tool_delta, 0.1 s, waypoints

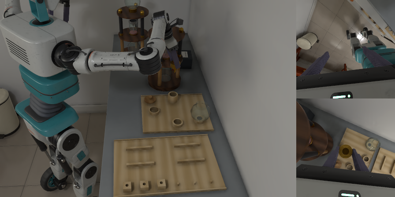R 139 731 1192, 32 94 11, 31 0 -95, 48. L -498 640 1461, -17 97 -20, 75 0 -67, 128. Base. Camera 984, 0 63 78, 100 0 0

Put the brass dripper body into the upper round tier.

R511499470500500499494 L500500500500501500500 B500500500
